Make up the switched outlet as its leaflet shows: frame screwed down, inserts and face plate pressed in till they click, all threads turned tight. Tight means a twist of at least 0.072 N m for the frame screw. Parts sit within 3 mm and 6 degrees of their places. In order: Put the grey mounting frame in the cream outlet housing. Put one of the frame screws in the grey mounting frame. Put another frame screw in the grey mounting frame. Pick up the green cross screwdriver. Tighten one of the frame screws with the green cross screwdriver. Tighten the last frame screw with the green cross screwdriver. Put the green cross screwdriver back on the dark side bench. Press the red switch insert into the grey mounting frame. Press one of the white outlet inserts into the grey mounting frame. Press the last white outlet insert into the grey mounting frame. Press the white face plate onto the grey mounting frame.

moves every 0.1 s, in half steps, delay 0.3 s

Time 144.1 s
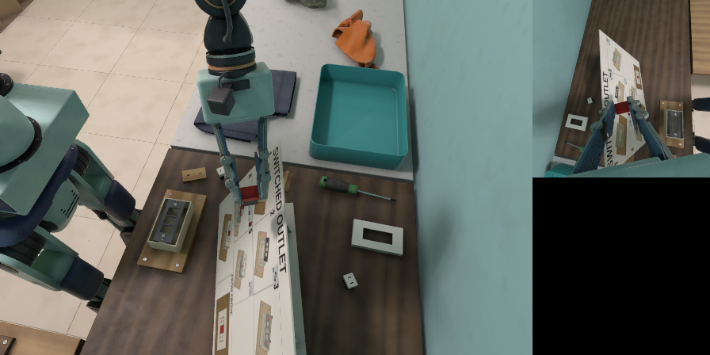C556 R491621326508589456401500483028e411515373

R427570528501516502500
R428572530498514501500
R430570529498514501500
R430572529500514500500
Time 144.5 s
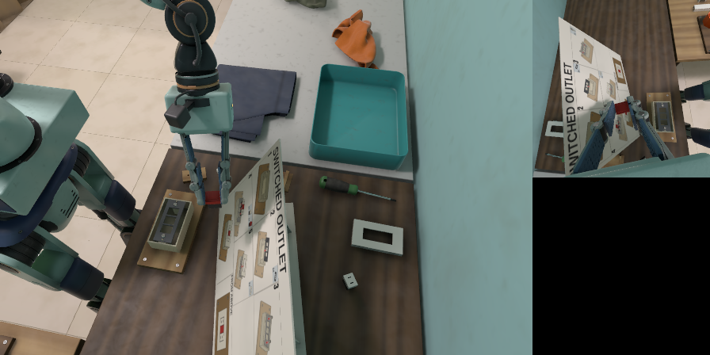C556 R471638333501589454400500497028e408516381

R430572526500514500500
R433566527498514501500
R441560525498512501500
R450554521500510500500
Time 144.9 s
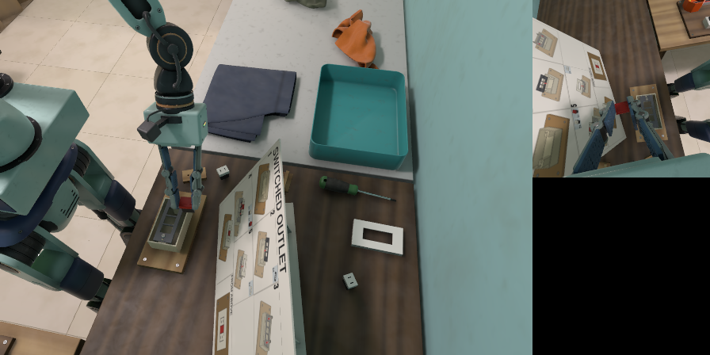C556 R456654339496588453400500508028e411521391

R463548515500508500500
R478542509
R491538505
R498526501
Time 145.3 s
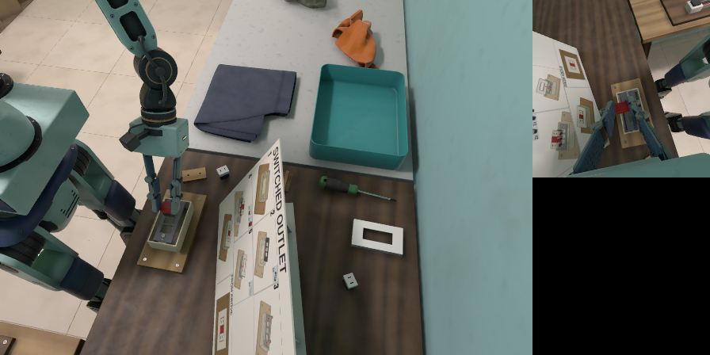C556 R443667344492587452401501516028e415529400

R500514500
R500506500
hold
hold
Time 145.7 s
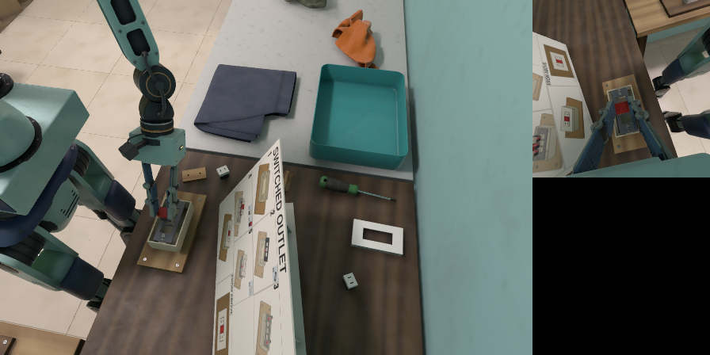C556 R441674345492587452402500517028e419533402

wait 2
R502504499
R503508501503502501500
R503510501
R502512499
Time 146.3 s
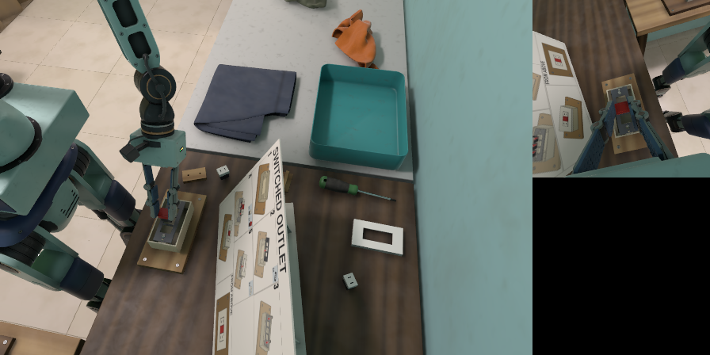C556 R441675345492587452402500517028e420534402

R500512500
R500514500
R500518500
R500520500
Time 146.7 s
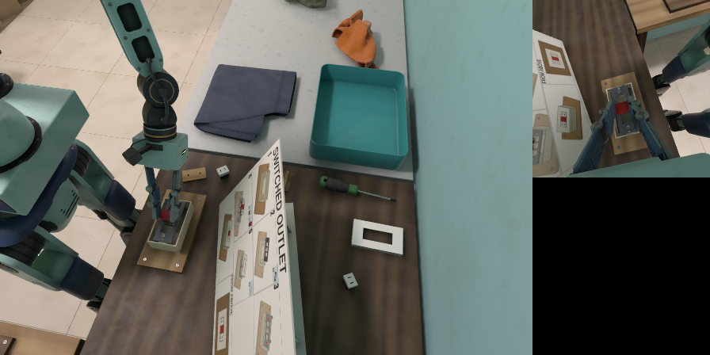C556 R442677345491588453402499518028e422535402

R500520500
R500520500
R500518500
R501520497
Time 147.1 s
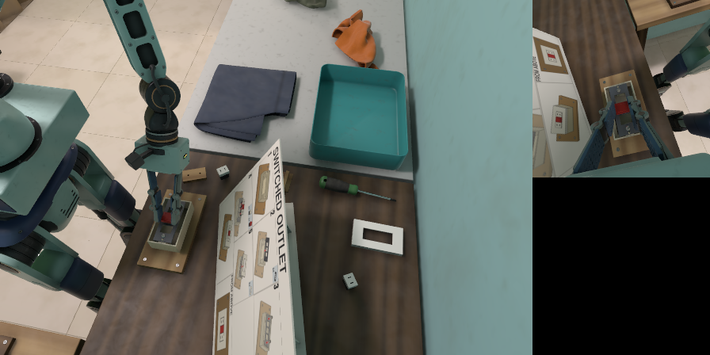C556 R442681345491588453402500518028e425539403

hold
hold
R501512497
R501504497
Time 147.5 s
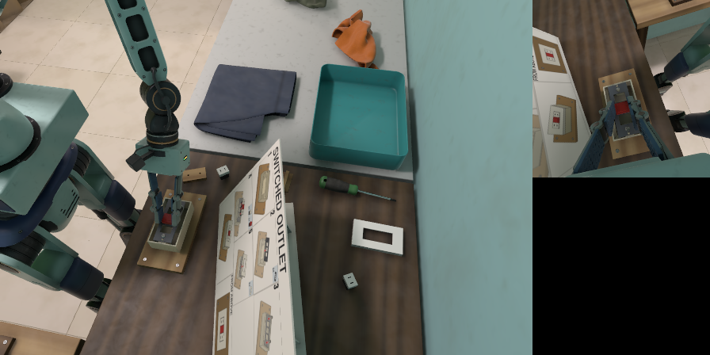C556 R442682345491588453402500518028e426540404

R501500497
R501496497
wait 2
R502498499
R502498499500500500516
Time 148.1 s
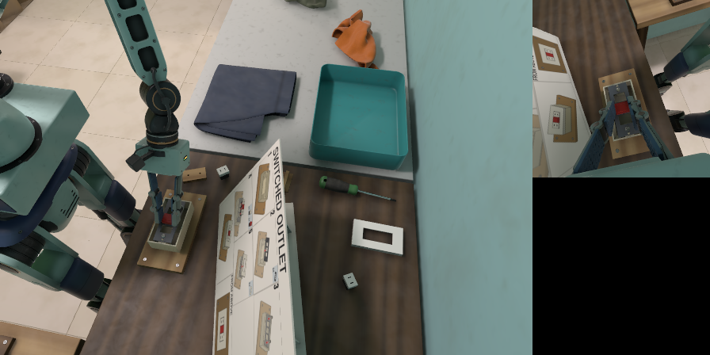C556 R442682345491588453402500518028e425540404

hold
R500500500
hold
hold
hold
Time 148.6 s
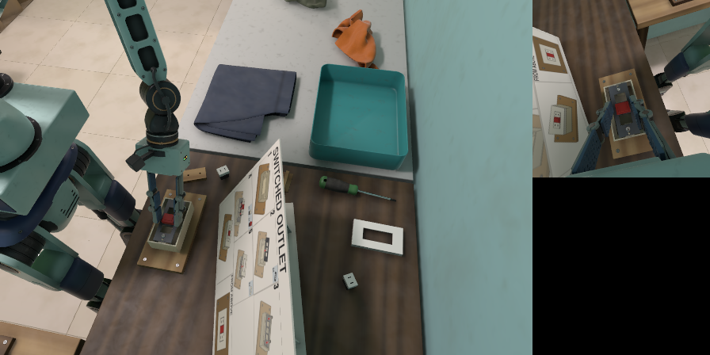C556 R442682345491588453402500518044e425540404

R500486500
R504470498500500500506e480476492
R516450496503504496500e471458479
R532432493504508494500
R549422486506512490500
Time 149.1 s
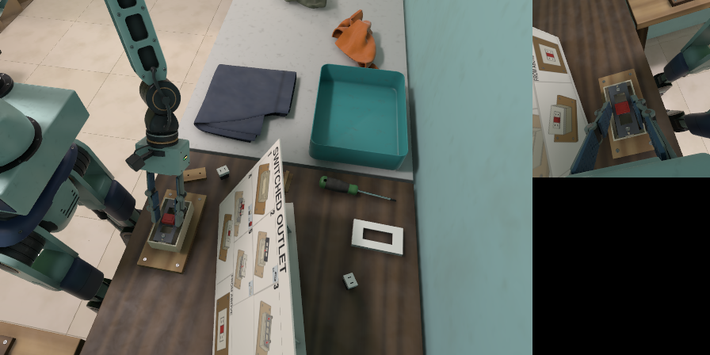C556 R442681345491588453402500518044e425539403

R563420483508516489500
R570422483508518489500
R573422481507520487500
R573420481507520487500
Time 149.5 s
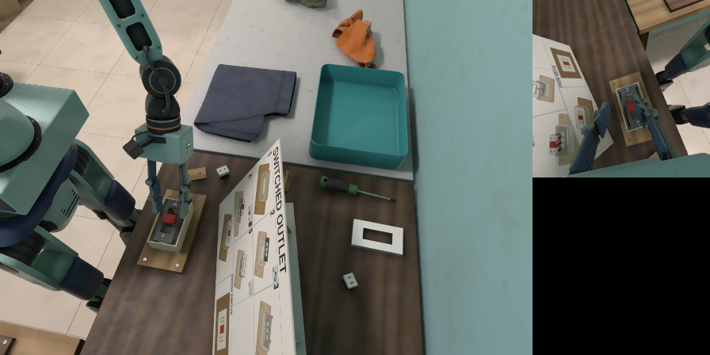C556 R450665343493590457403505525050e416524391

R571418482509518487500
R571420482510518488500
R571422482510520488500e495492478
R579426482508520489500e506500486
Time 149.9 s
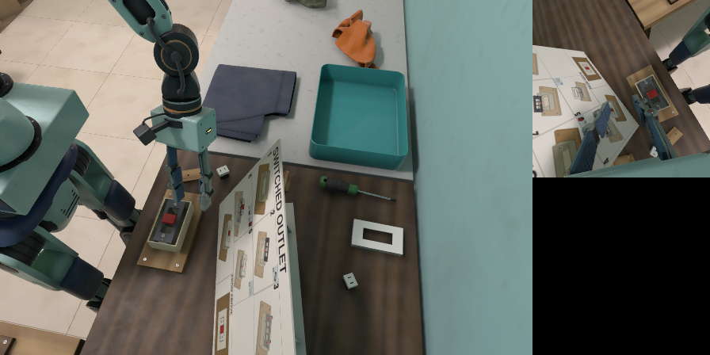C556 R466647339496593464409511539050e411517380

R583432482508520489500e520508483
R590442479510520488500e537516485
R596454478511518490500e550524488
R598464477511518490500e560534485
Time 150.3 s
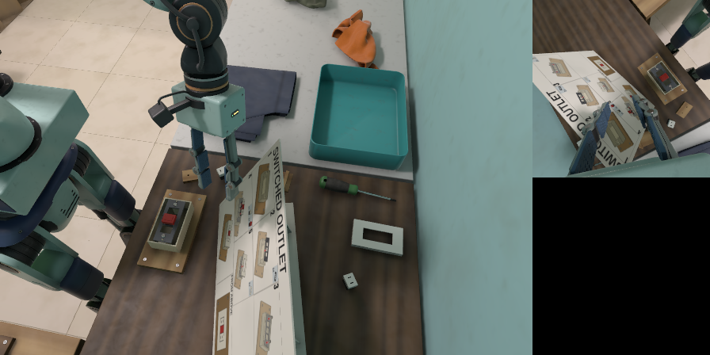C556 R482630336500596471417516553050e412516375

R600474476510520488500
R600500476512520489500
R597528475512520489500
R589556473511520490500
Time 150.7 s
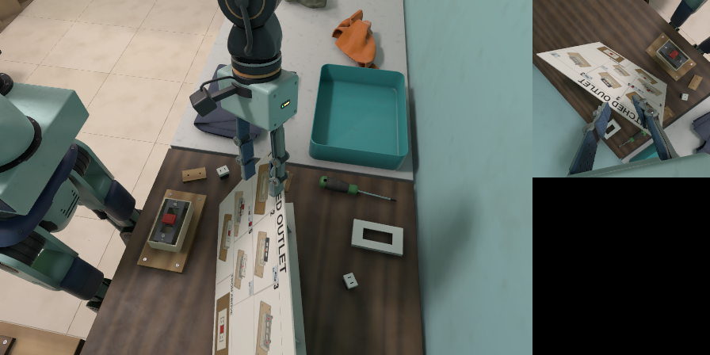C556 R503620331503598479427516566050e425524372

R579570475509518491500
R575578475511518490500
R574580474511516490500
R568584475512518492500
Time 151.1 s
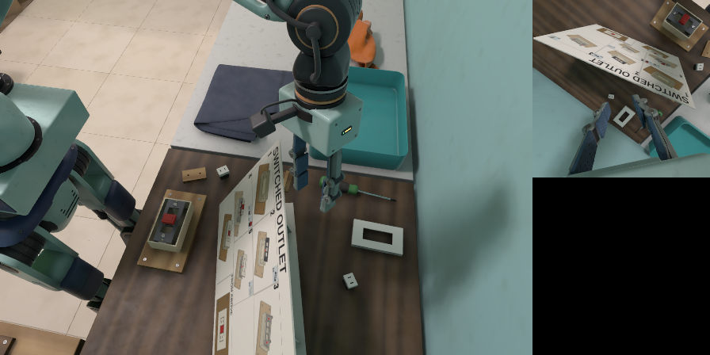C556 R523628325506599487439514578050e442538364

R556588478512518492500
R542598476512518492500
R530602476512518492500e525570469
R520598477510518493500
